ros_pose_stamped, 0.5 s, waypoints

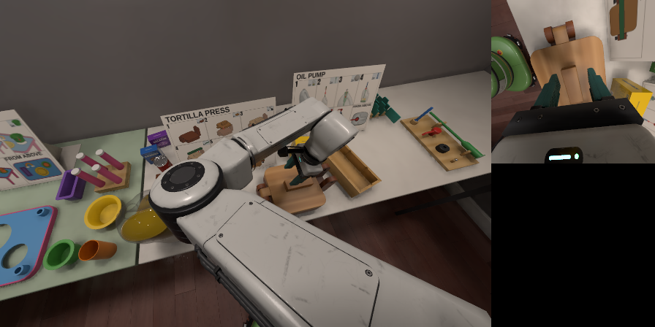R 704 -38 165, 5 18 -98, 100 -7 4, 54. Base. Camera 506 178 679, 47 -12 -87, -25 -97 0
pose: {position: {x: 0.7035, y: -0.0385, z: 0.1651}, orientation: {x: -0.726, y: -0.681, z: -0.082, w: 0.049}}
gripper: {position: 0.0538}
base: {forward: 0.0000, left: 0.0000, turn_left: 0.000}

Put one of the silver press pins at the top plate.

pose: {position: {x: 0.7703, y: 0.0208, z: 0.2754}, orientation: {x: -0.709, y: -0.568, z: -0.334, w: 0.253}}
gripper: {position: 0.0458}
base: {forward: 0.0000, left: 0.0005, turn_left: 0.000}
